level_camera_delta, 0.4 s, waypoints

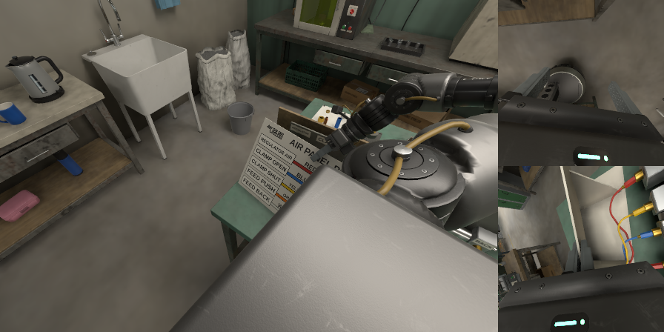R 214 504 459, -61 79 -4, 61 50 62, 3. L -433 559 -360, -5 100 -4, -60 0 80, 110. Base. Head -48 50. Camera 745, 0 77 64, 100 0 0

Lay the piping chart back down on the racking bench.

R513500522502488501498 L500500501 B500500500 E501500
